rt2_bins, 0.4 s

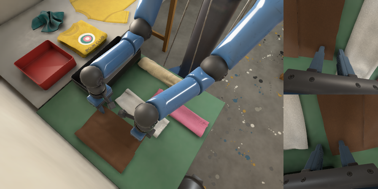R 619 -152 814, 3 6 -100, 100 0 3, 40. L 618 54 814, 3 -6 -100, -100 -1 -3, 33. Base. Camera 763 158 1503, -38 -28 -88, -60 80 1

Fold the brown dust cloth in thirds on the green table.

0 131 128 128 127 129 128 158 130 128 128 128 128 128 188 128 128 128
